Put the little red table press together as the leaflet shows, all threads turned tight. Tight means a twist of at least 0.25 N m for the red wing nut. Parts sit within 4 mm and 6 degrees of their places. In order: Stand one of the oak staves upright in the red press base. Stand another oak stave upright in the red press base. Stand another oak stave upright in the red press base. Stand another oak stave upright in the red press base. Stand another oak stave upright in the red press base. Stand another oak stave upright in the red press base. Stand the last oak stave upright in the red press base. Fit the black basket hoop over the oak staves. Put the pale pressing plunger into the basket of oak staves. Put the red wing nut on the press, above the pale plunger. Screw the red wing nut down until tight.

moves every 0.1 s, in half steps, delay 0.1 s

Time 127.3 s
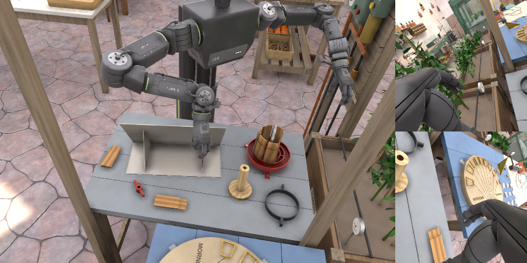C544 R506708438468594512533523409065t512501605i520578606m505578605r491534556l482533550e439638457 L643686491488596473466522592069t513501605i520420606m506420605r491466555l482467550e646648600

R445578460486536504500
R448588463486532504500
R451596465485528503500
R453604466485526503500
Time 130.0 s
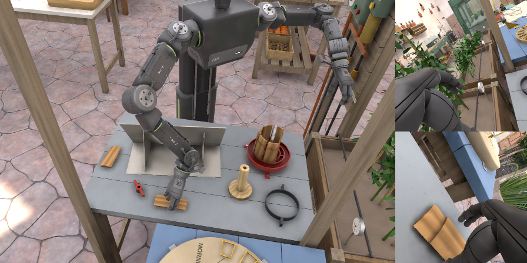C544 R484767420467594504488500401065t512501605i520578606m505578605r491534556l482533550e456666452 L643686491489596473466522592069t513501605i520420606m506420605r491466555l482467550e646648600

hold
Rt500502500i500499500m500497500
Rt500504500i500496500m500495500
Rm500495500
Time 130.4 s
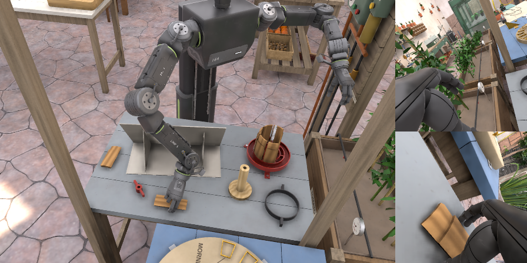C544 R484770420467594504488500401064t512501605i520578606m505578605r491534556l482533550e457667452 L643686491489596473466522592069t513501605i520420606m506420605r491466555l482467550e646648600

Rt500504500i500496500m500495500
Rt500504500i501496500m500495500
Rt500504500i501496500m500495500
Rt500504500i500496500m500495500
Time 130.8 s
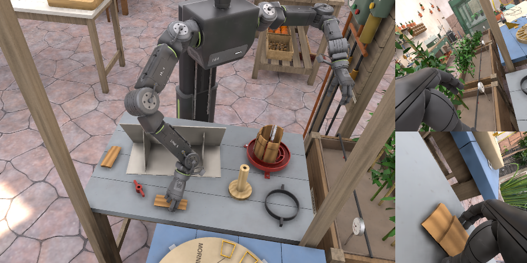C544 R484770420467594504488500401056t513505605i519575605m505572605r491534556l482533550e457667452 L643686491489596473466522592069t513501605i520420606m506420605r491466555l482467550e646648600

Rt500504500i500496500m500495500
Rt500499500i500495500m500501500
Rm500501500
Ri500495500
Ri500495500
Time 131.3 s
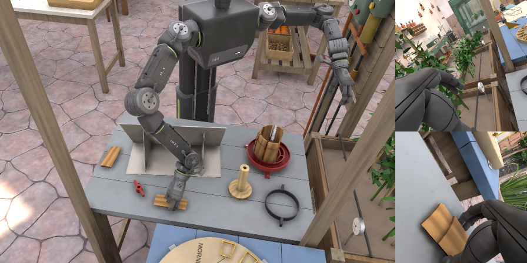C544 R484770420467594504488500401051t513506605i520569605m505570605r491534556l482533550e457667452 L643686491489596473466522592069t513501605i520420606m506420605r491466555l482467550e646648600

Ri500495500
Ri500495500
Rt500504500i500498500m500498500
Rt501512499i500496499m500494499r500501498l500500498
Rt501520498i500492499m500491498r500500497
Rt501520498i499490499m500491498
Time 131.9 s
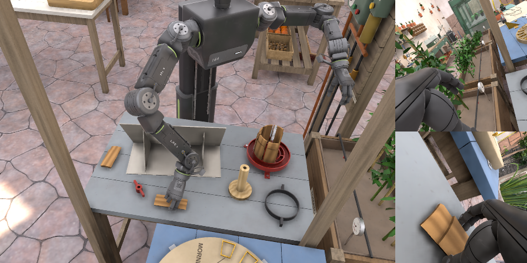C544 R484770420467594504488500401048t513507605i520566605m505568605r491534555l482533550e457667452 L643686491489596473466522592069t513501605i520420606m506420605r491466555l482467550e646648600

Rt501520497i499487498m500489498r500500498l501500498
Rm500488498r500500498
Rr500500498l501500498
Rr500500498l500500498
hold
Ri499489498r500500498l500500498
hold
R500486503 L478496495496504502500t500495500i500505500m500506500
